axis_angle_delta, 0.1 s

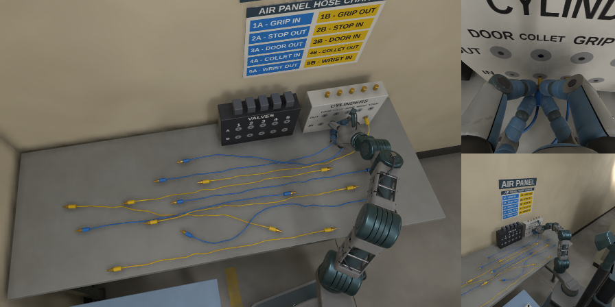R 695 -290 72, 73 -6 -68, -54 -67 -51, 14, tips 0 -16 157, 15 0 157, 0 17 158, -17 0 158. Base. Camera 176 332 1226, 43 -16 -89, -33 -94 1

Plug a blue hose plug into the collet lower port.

position: 0.6 -0.1 0.0; gripper: 0.0; thumb: 0.0 0.1 0.0; middle: 0.0 -2.6 -1.5; ring: 2.5 0.0 -1.5
base: 0.0 0.0 0.0
